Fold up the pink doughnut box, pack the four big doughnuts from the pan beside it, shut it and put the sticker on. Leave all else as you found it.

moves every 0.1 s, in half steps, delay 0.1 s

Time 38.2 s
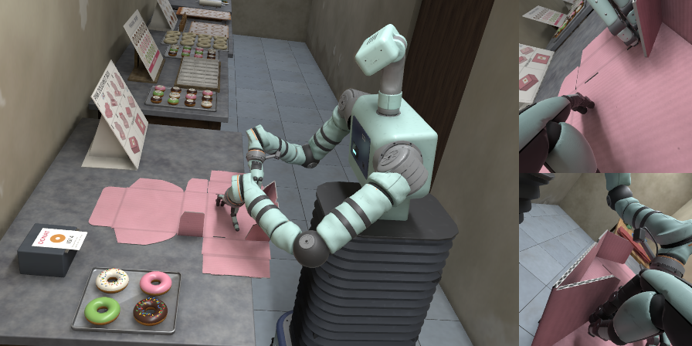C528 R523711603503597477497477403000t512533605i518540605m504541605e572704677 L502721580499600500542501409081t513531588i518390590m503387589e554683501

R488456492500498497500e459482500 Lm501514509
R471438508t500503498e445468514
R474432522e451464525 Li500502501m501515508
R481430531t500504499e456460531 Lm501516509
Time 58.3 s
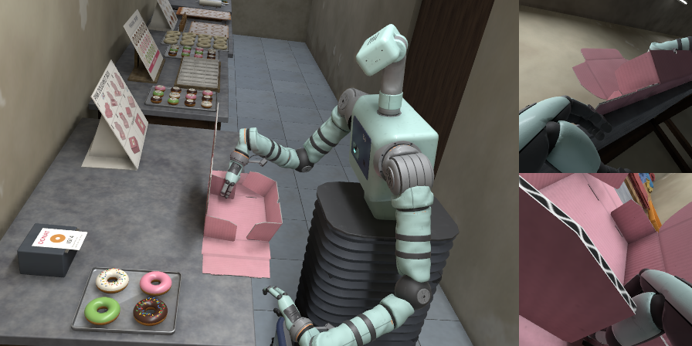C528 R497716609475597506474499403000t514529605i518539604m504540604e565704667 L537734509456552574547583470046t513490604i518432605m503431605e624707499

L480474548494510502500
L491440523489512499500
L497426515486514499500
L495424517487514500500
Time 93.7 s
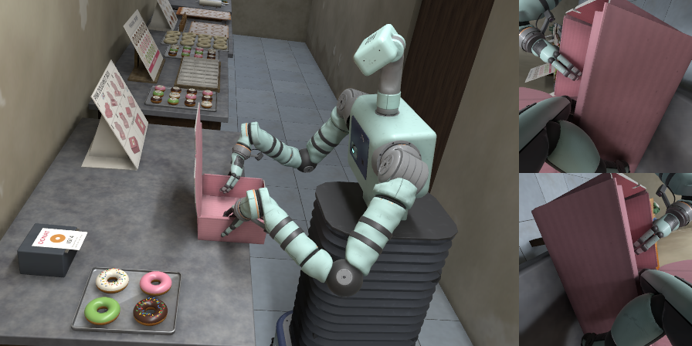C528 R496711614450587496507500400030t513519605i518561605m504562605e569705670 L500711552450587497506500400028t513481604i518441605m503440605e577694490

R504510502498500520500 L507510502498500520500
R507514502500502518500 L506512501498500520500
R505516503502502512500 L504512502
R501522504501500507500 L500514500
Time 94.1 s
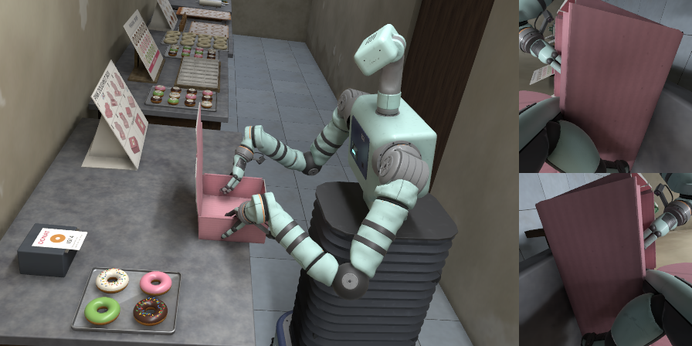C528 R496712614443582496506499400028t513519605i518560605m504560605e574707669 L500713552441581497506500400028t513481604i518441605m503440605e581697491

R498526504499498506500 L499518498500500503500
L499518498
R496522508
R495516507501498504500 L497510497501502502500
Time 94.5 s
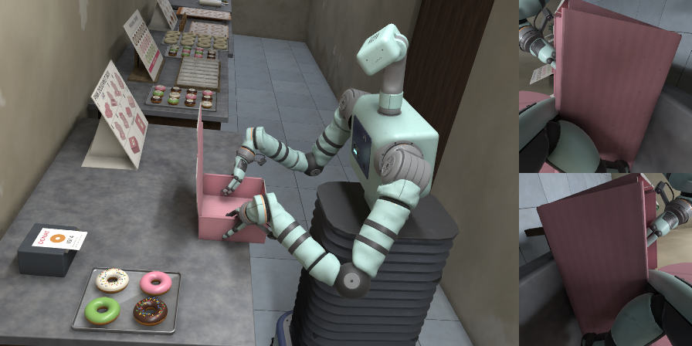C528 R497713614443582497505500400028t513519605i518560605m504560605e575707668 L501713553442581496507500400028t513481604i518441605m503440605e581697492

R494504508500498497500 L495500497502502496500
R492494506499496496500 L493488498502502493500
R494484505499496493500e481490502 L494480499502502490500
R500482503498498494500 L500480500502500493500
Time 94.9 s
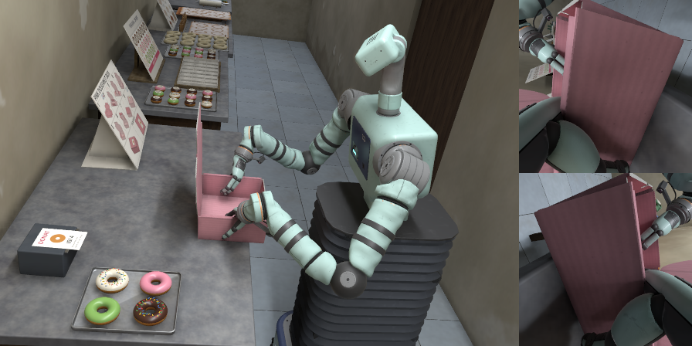C528 R496713614448585498506501400028t513519605i518560605m504560605e571706670 L500713552447585496507499400028t513481604i518441605m503440605e578695491

L504486499
R506492501
hold
R500498500
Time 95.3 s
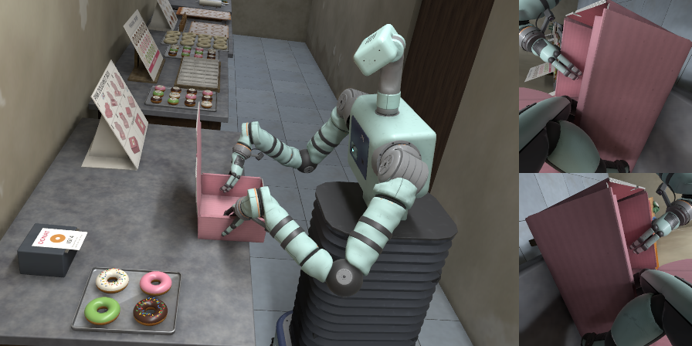C528 R496711615450587497506500400028t513519605i518559605m504560605e570705670 L500711552450586497507500400028t513481604i518441605m503440605e577694490

hold
hold
R501498502
hold
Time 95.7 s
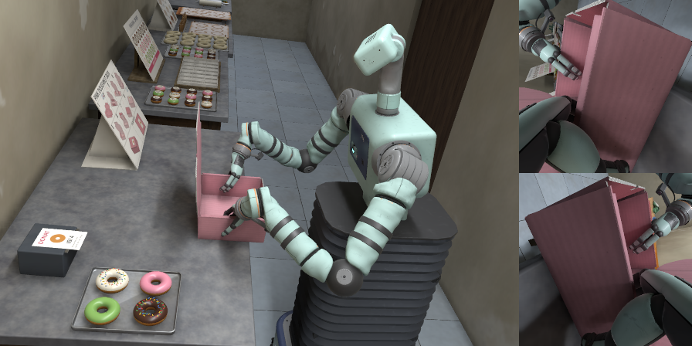C528 R496711615450587496507500400028t513519605i518559605m504560605e570705670 L500711552450586497507500400028t513481604i518441605m503440605e577694490

hold
R495500497t500501500i500498500m500499500 L496502498i500501500m500501500
R488500494t500507500i500493500m500494500 L489506496t500496500i500505500m500505500
R483498495500498500500t500509500i500491500m500491500 L486506496e493504511
R486498496t500508498i500495498m500498499 L489506496t500496500i500505500m500505500
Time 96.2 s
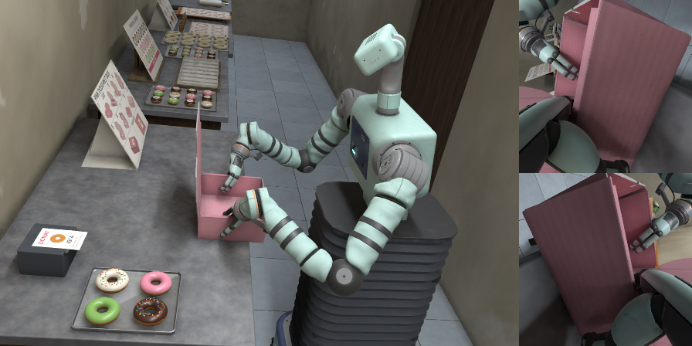C528 R494711614450587496507500400025t513520605i518557606m504558605e568705669 L499711552450586497507500400026t513481604i518442605m503442605e576693490

R493498498t500501500i500498500m500499500 L494502499500498500500t500496500i500505500m500505500
Rt500503500i500497500m500496500 Lt500496500i500505500m500505500
Rt501508498i500494499m500496500 Li500505500m500505500
Rt500501500i500499500m500499500 Lt500496500i500505500m500505500
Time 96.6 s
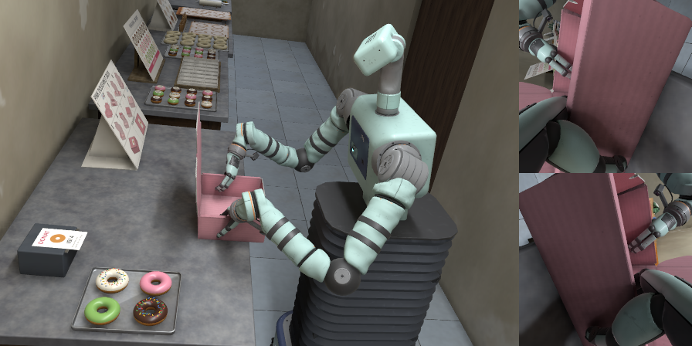C528 R492711613450587496508500400013t513527604i518552605m504553605e566704669 L497713551450587496508500400015t513475604i518448605m503448605e576694491

Rt500501500i500499500m499500500 Lt500496500i500505500m500505500
Rt500507498i499494498m500497499 Lt500496500i500501500m500505500
Rt501515494i499489496m500494498 Lt500496499i500504499m500502499
Rt502517493i499488495 Lt501485494i499511495m500505496
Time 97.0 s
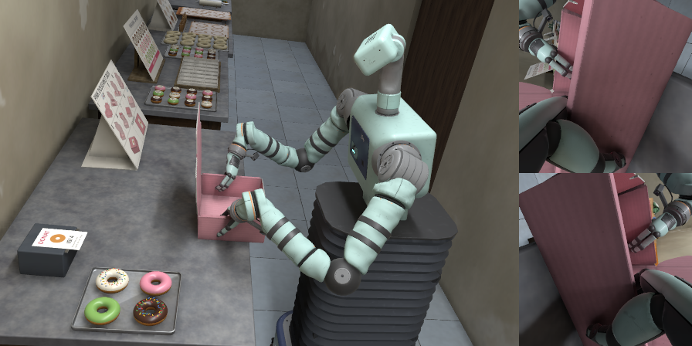C528 R492711613450587496507500400008t513530604i518550605m503551605e566704669 L497712552450587496508500400008t513473605i518452606m503452606e576694491

Rt502515494 Lt503475489i499518492m501508495
Rt501513495i500490496 Lt503473487i499519491m501510495
hold
Rt501512496i500491497 Lt504474487
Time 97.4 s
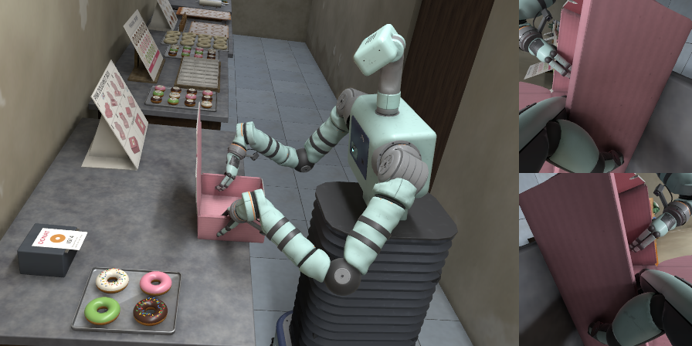C528 R492711613450587496507500400005t513532603i517548605m503549604e566704669 L497713551450587496508500400004t512470604i514454605m504454604e576694491

Rt501511496
Ri499492497m500497499
Rt501510496i499493497
Rt501509497i500493498
R503496500i500494498m501498499 L503496500
L504494499
Rt501509497
hold
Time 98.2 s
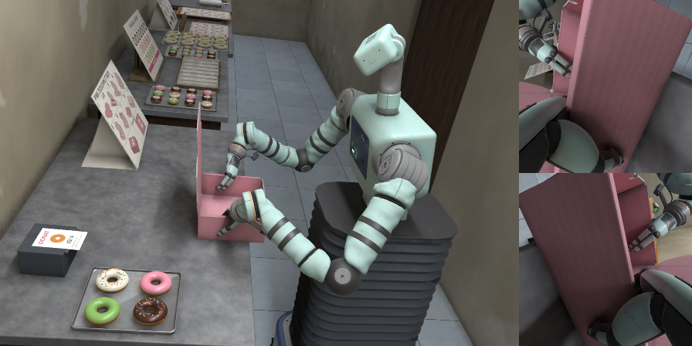C528 R492711613450587496507500400005t513531604i518549605m504549605e567704669 L497712551450587496508500400003t513470604i516454605m504454605e576694491

hold
L503502500499500508500
L504508499500500518500
L506508501498500517500
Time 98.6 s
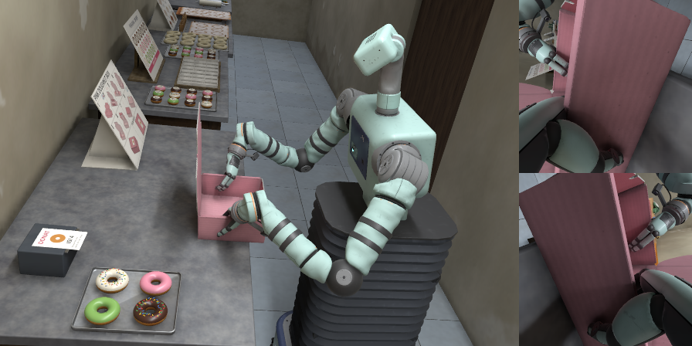C528 R492711613450587496508500400006t513531604i518549605m504550605e567704669 L497713551446584496508500400003t513470604i516454605m504454605e577695491

L504512499498502510500
R501498502 L502516499499502508500
L502518499
L502518499499502508500
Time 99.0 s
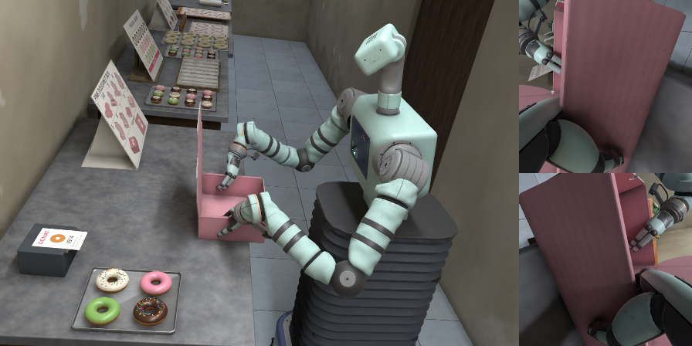C528 R492711614450586496508500400005t513532603i518549605m504550605e567704669 L497713552443582495508500400004t512471604i516455605m504454605e579696492

hold
hold
Lt503480492i501513494m500506497
Lt501493498i501505498m500502499
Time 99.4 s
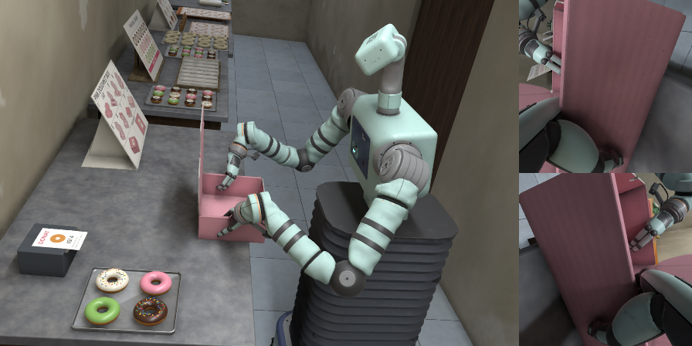C528 R492711614450587496508500400005t513532603i518549605m504550605e567704669 L497713552443582494509499400004t512471604i516455605m504454605e579696492

Lt500501500i500499500m500499500
Lt500501500
L502516496t500501500i499498500m500498500
Lt501501500i499497500m500497500
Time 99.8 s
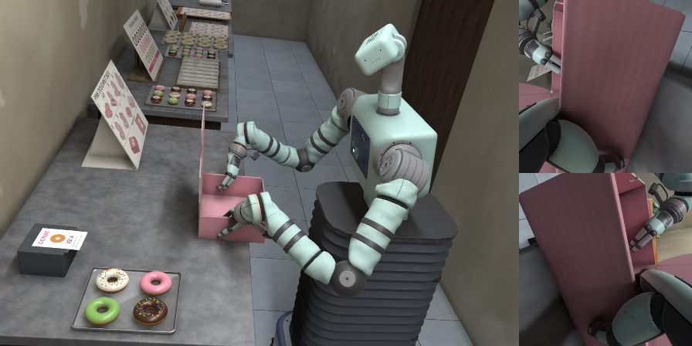C528 R492711614450587496508499400005t513532603i518549605m504550605e567704669 L497713552443582495508499400008t511474604i516453605m504453605e579697492

Lt501504500i499493500m500493500
Ri499492497m500496498 Lt501507500i500491500m500491500
Lt501506500i502492500
Lt501502500
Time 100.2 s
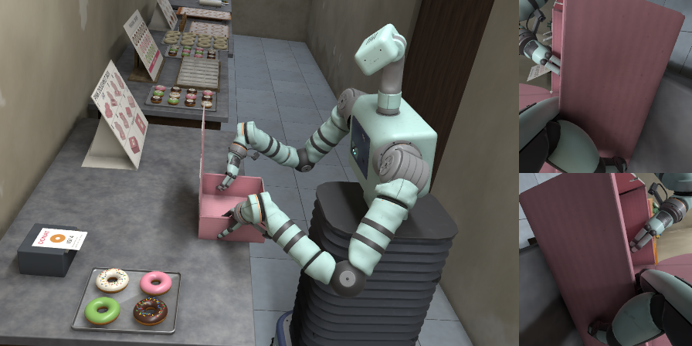C528 R492711614450587496508499400005t513532603i517549605m504550605e567704669 L497713552443582495508499400020t512478604i515446605m504445605e579697492

hold
hold
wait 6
R500498497 L499494493502502496500t500496500i500504500m500504500
R502498496 L498478491503502485500i500509500
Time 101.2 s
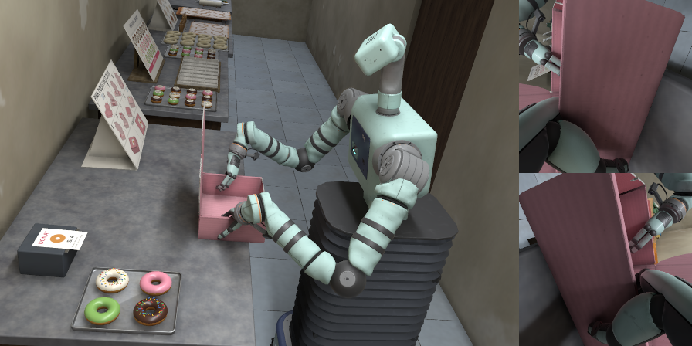C528 R492711614450587496508500400005t513532603i517549605m504550604e567704669 L497713552443582495508499400024t513479604i517443605m504443605e579697492

L498478494504502489500t500496500i500504500m500504500
Lt500497500i500504500m500504500
Lt500497500i500503500m500504500
R500496500 L500494500t500497500m500504500
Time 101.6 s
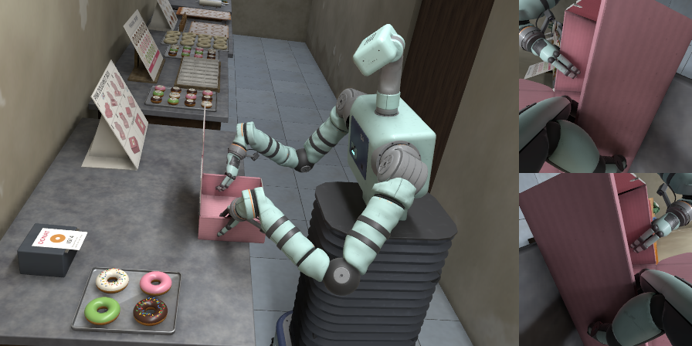C528 R492711613450587496508500400005t513531604i517549605m504550604e567704669 L497711551451587496507500400014t513475604i517449605m504447605e575693490

R482498494 L483496495t500497500
R463498489 L466498489t500501500i500501500m499500500e480498514
R456500487500498500500 L459500487500498500500t500497499i500503499m500500499
R457498489 L460498489t501492498i500506498m500502499
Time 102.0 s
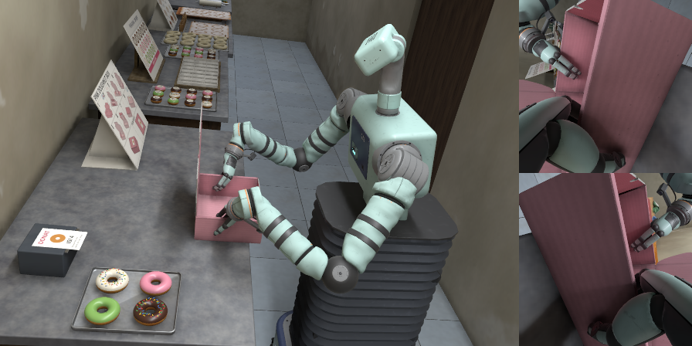C528 R488711612450587496508500400005t513531604i517549605m504550604e563703667 L493710550450587497507500400009t513473604i517451605m504451605e573692491

R457496489e464484475 L461496488498496501500t501488496i500508497m500503499
R461496488501498502500e469484474 L466496489m500503499
R478496492 L479496494t501490497i499508497m500504499
L496496498
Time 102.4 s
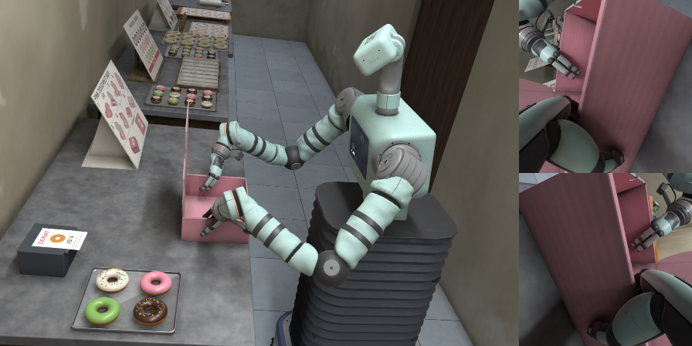C528 R478711609450587495509500400005t513531604i517549605m504549604e555699663 L484711547450587495509500400005t513470603i518452605m504451604e567690493

R503496500
Li500508497
Lt500490497i500507498 B501501499
Lt500491497 B507505494
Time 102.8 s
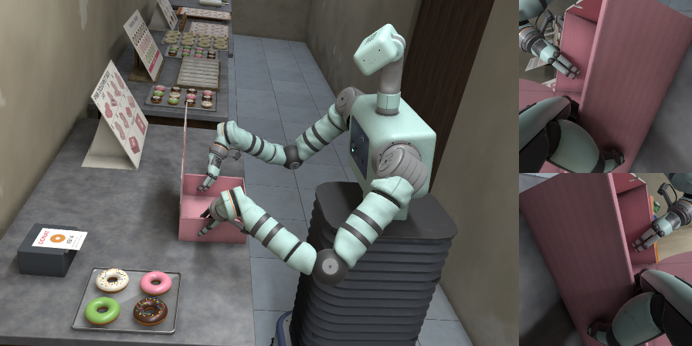C528 R477711609450586495509500400005t513531604i517549605m504549604e555699662 L483710547450587495509500400005t513470604i517453605m504452605e567690494

Lt500492497 B519512485
Lt500493498i500506498m500502499 B531520476
L492506494502500499500i500505498 B540526468
Lt500494498 B544529464
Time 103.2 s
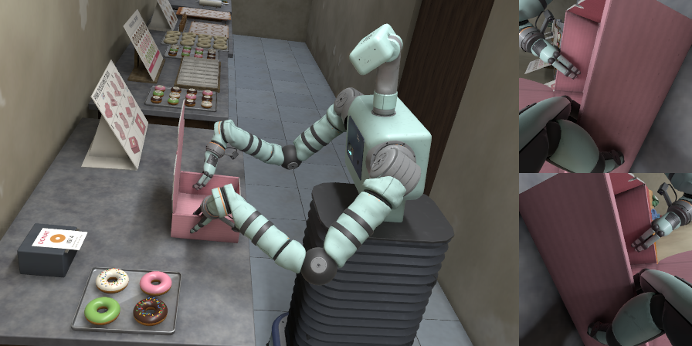C528 R472710610449586497505500400005t513531604i517549605m504549604e550699659 L475710548450586497505499400005t513470604i517453605m504452605e555690491

B544529465
L507494502 B540526468
Lt501493498 B532521475
Lt501492498 B520513484
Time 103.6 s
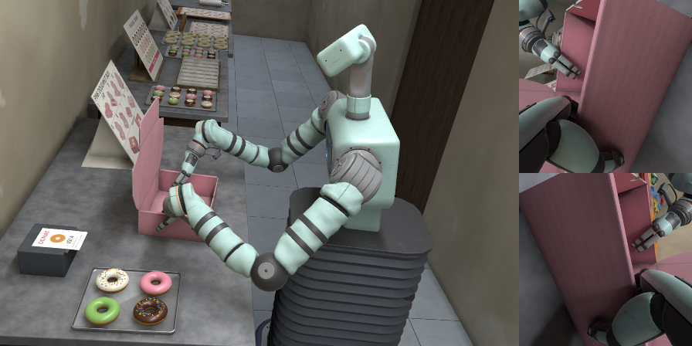C528 R455711611450587503494501400005t513531604i517549605m504549604e540699652 L451711548450587503494500400006t513471604i518453605m503452605e527690484

hold
Lm500502499
hold
hold
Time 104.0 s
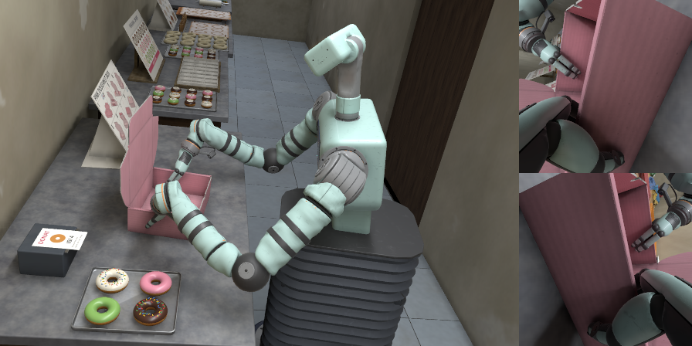C528 R451711612450586504492500400005t513531604i517549605m504549604e538699651 L446710550450587504492500400006t513471604i518453605m503452605e520690483

hold
Lt500494498
hold
Rt501510496i500492497m499497499
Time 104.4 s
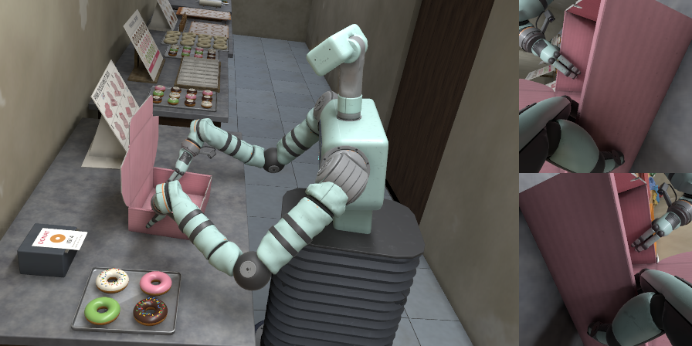C528 R451711612450587504492500400005t513531604i517549605m504549604e537699651 L446711550450587504492500400006t513471604i518453605m503452605e520690483

hold
hold
hold
R502500499e502492496 L502500499e502494506
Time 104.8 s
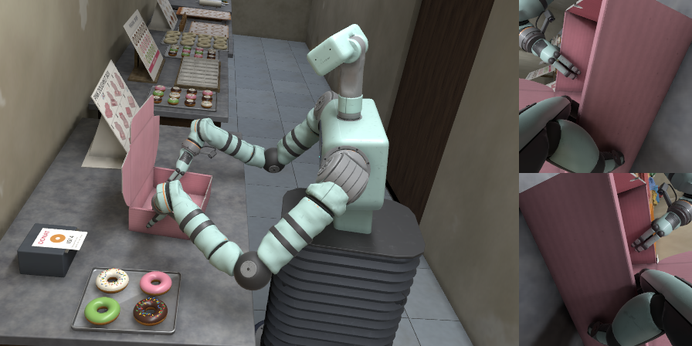C528 R451711612450586504492500400005t513531603i518549605m503549604e537699651 L446711550450587504492500400006t513471604i518453605m503452604e520690483

Re506482492 Le508486509
Re510474490 Le510478512
Re511470488 Le511476514
R503496500e510470490 L503496500t501493498e511476514
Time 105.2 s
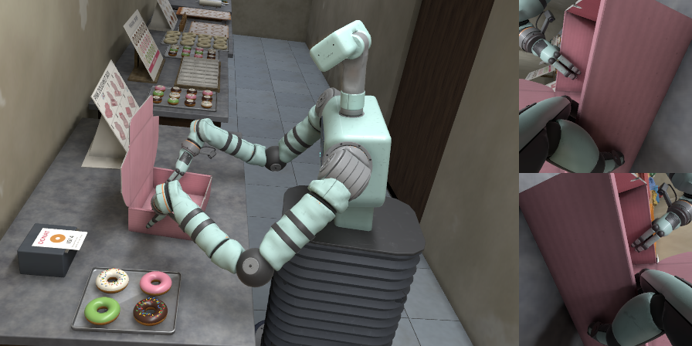C528 R451711612450586504492500400005t513531603i518548605m503549604e539696650 L446711550450587504492500400006t513471604i518453605m503452604e521687484

R501496502e506476492 Lm500503499e507480512
R501496502e502486493 L503496500
Re500494497
L500496500
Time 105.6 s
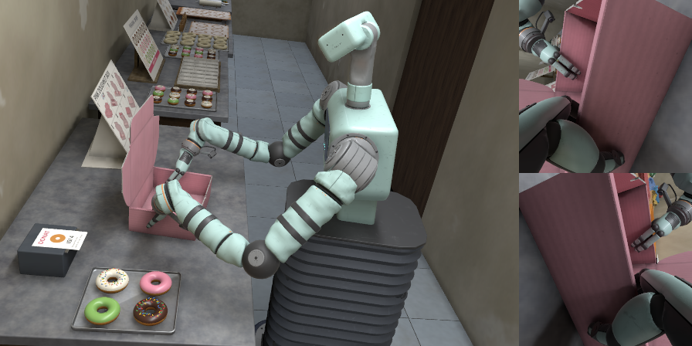C528 R451711612450586504492500400005t513531603i518548605m503549604e541691648 L447711550450587504492500400006t513471604i518453605m503452605e524683486

R503496500
L503496500
hold
Rt500506499i500495499m500499500 Lt500496499i500503499m500502499
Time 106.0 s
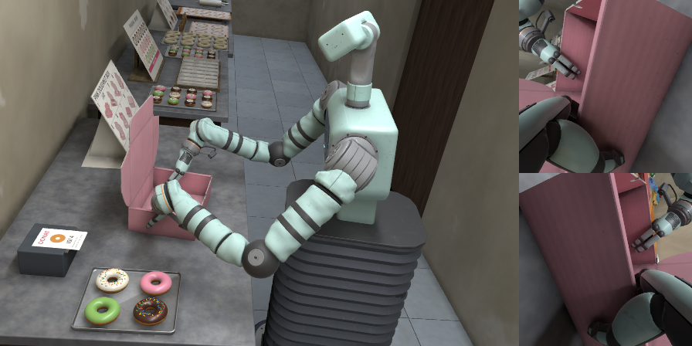C528 R451711612450586504492500400005t513531603i518548605m503549604e541691648 L446711550450587504492500400006t513471604i518453605m503452605e524683486

Rt500501500i500499500m500499500 Lt500499500i500501500m500501500
Rt500499500i500501500m500501500 Lt500501500i500499500m500499500
Rt500499500i500501500m500501500 Lt500501500i500498500m500498500
Rt500498499i500502499m500502499 Lt500502500i500498500m500497500
Rt500498500i500502500m500503500 Lt500503500i500497500m500497500
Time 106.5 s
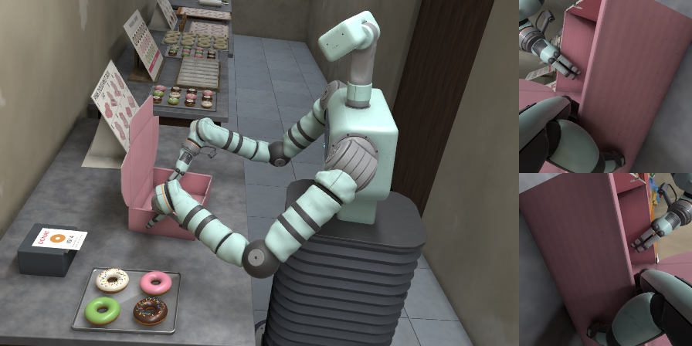C528 R451711612450586504492500400009t513529604i518550605m503551605e541691648 L446711550450587504492500400009t513472604i518451605m503451605e524683486

Rt500492500i500508500m500508500 Lt500508500i500492500m500492500
Rt500488501i500511501m500511501 Lt500513500i500486500m500487500
Ri500510500 Lt500517500i500483500m500486500
Rm501505500 Lt500519500i500481500m500484501
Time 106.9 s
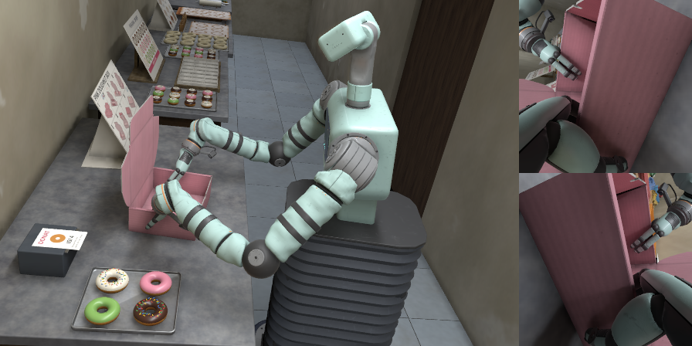C528 R451711612450586504492500400022t513523604i518557605m503558605e541691648 L446711550450587504492500400023t513479604i518443605m503443605e524683486

Rt500497500 Lt500519500i500482500m500482500
Rt500498500 Lt500516500i500482500m500479500
Lt500518496i500483497m500480498
Lt500517494i500484494m500483496
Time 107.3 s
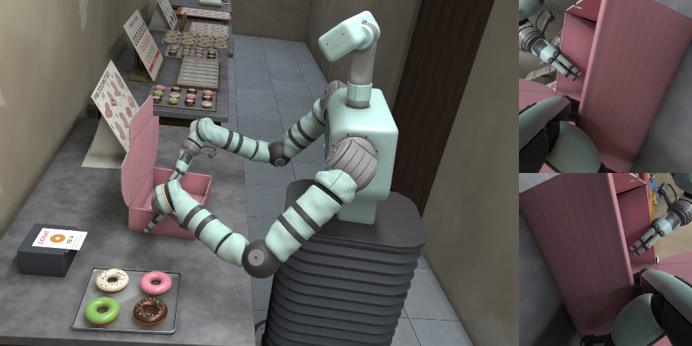C528 R451711612450586504492500400034t513516604i518563605m503563605e541691648 L446711550450587504492500400068t513501605i518419606m503421606e524683486

Lt500512495i500490495m501488496
Li500491495
Li500493496
hold
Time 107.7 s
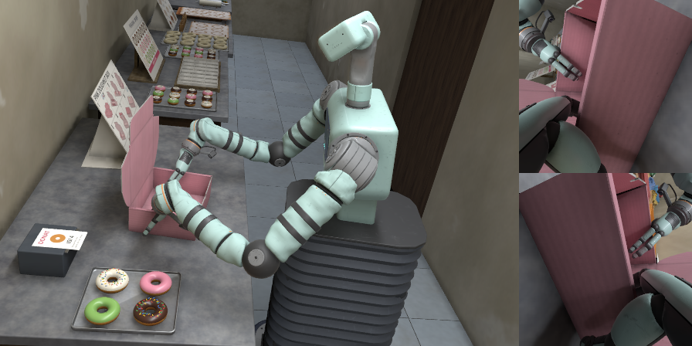C528 R451711612450586504492500400035t513516604i518563605m504563605e541691648 L446711550450587504492500400081t513517600i518407603m504404602e524683486

hold
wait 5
L502494499
R502492499 L502492499
R507480499 L508480501
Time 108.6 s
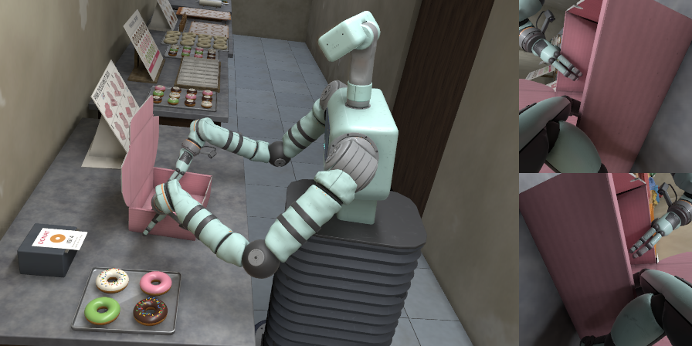C528 R451711612450586504492500400035t513516604i518563605m504563605e541691648 L446710550450587504492500400081t513518599i518405601m504403601e524683486

R524456498 L523456499
R539434497 L537434498
R544424497 L546424496
R534424503497504497500e491488520 L540432488500496497500
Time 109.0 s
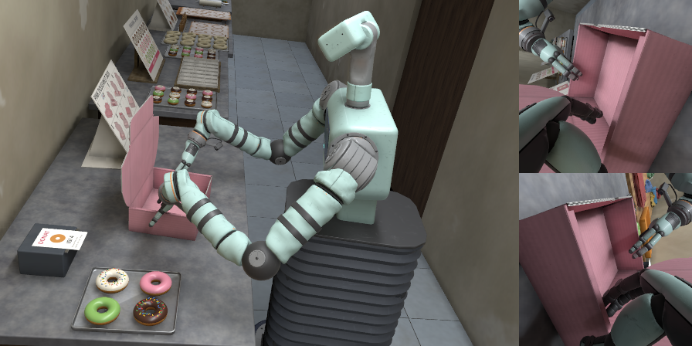C528 R457700611450586505491500400035t513516604i518563605m504563605e542690651 L452700550450586504492500400081t513518599i518405601m504403601e524681482

R502434519488512489500 L523460471505484491500
R475442533480520485500 L509484454507474484500
R467446542477522485500 L504496445506472482500
R474448550475520485500 L504498442507472484500e521498472
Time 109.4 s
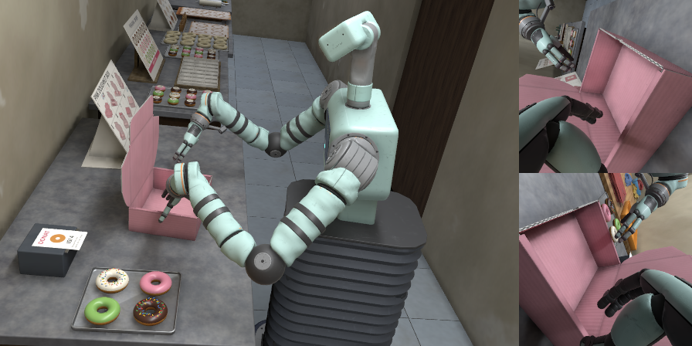C528 R456687616457590501480491402035t513516604i518563605m504563605e538686656 L456693542457590500506503400081t513518599i518405601m504403601e525677474

R480448558473518486500 L508496440507472484500e524498473
R481450565471516487500 L508498437507470484500
R483454571471514487500 L507502435505470483500
R485460574470514488500e491474523 L504504435505472483500
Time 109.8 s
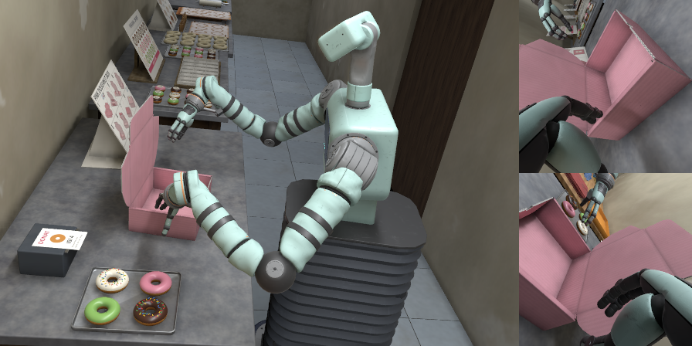C528 R451676629467593486466474410035t513516604i518563605m504563605e533679662 L458693528469595497529507404081t513518599i518405601m504403601e531676467

R485462579470512491500e492476522 L504506432506472485500
R486466584468510493500e490470526 L506508431506470485500
R487470588468508493500e490466526 L507510432505470483500
R490474576474506493500e488468520 L507512432505472483500
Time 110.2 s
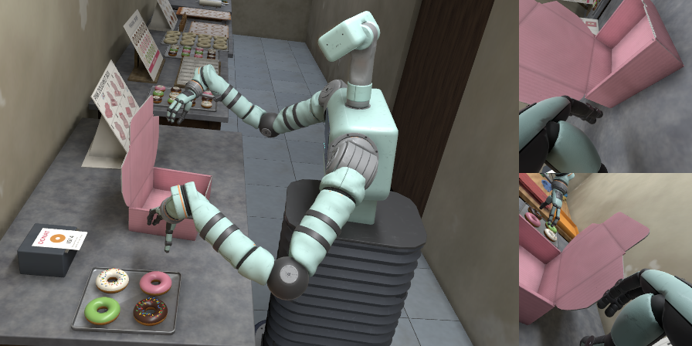C528 R448668647472590465456456422035t513516604i518563605m504563605e532673669 L459696513482598496550506414081t513518599i518405601m504403601e537674460

R496486539486504496500e492482509 L507514432507472484500
R499494508497502500500 L507514435507470484500
L508514437506470485500
L507512448504476486500
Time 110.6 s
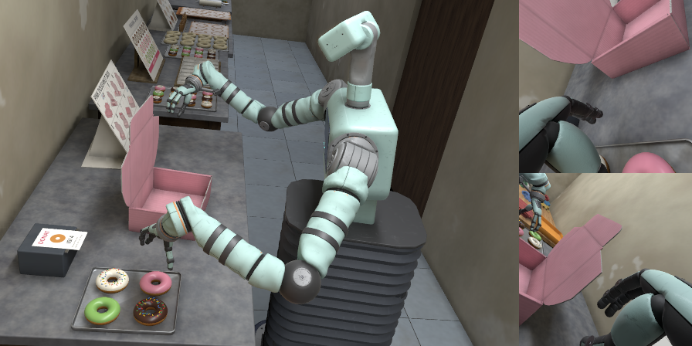C528 R447666654473586458454450427035t513516604i518563605m504563605e530668672 L460699498495600499569502427081t513518599i518405601m504403601e542671455

L504504473502488493500
L502498493499496498500
hold
hold
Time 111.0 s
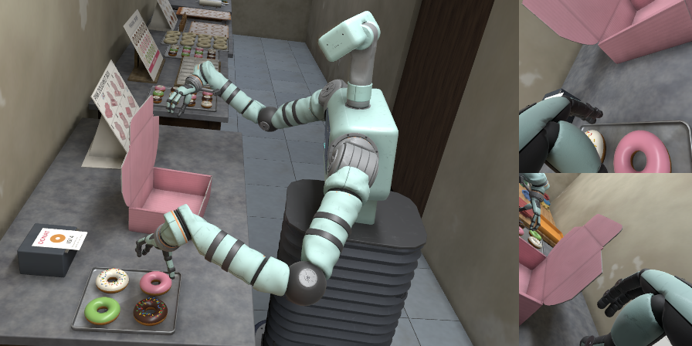C528 R447666654473587458453450427035t513516604i518563605m504563605e530668671 L461701493500600500575500434081t513518599i518405601m504403601e545670453

L503528500t500495503i500510504m500505503e504522515
L503556497t500490505i500516504m500511504e509536524
L503556497t500488505i500516503m500513503
L503542500t500486503i500510500m500512501
